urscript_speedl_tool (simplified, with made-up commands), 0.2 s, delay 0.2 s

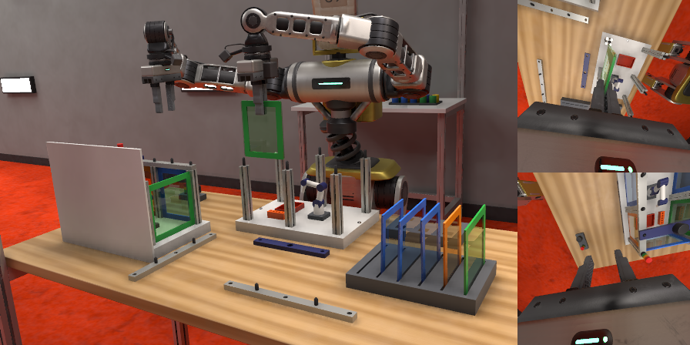R -280 162 1499, 0 100 0, -56 0 -83, 39. L -6 158 1273, 0 100 1, 56 0 83, 2. Base. Camera 477, -2 24 97, 100 7 0

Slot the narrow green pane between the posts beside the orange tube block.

right: speedl(in_tool([0.000, 0.000, 0.000, 0.00, 0.00, 0.00]), a=5)
right: rq_move(165)
left: speedl(in_tool([0.001, 0.000, 0.025, 0.00, 0.00, 0.00]), a=5)
left: rq_move(255)
set_base([0.000, 0.000, 0.00])
